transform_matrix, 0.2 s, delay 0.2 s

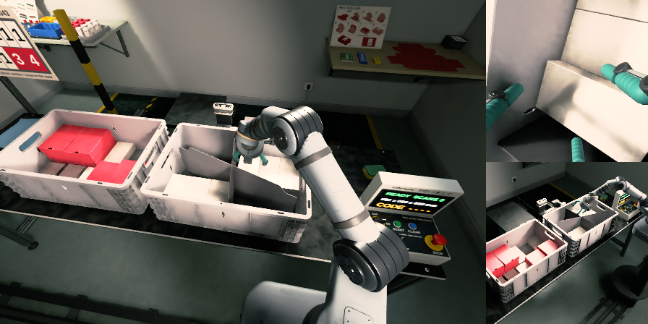R 689 260 153, 50 1 -86, -43 -86 -26, 119. Base. Head 10 49. Camera 17 181 871, 65 12 -75, 17 -98 0
matrix: 0.748 -0.434 0.502 0.689 -0.507 -0.862 0.012 0.260 0.427 -0.263 -0.865 0.153; gripper: 0.119
base: 0.000 0.000 0.000
head: 0.175 0.848

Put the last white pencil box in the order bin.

matrix: 0.746 -0.435 0.505 0.689 -0.506 -0.862 0.006 0.263 0.433 -0.260 -0.863 0.141; gripper: 0.120
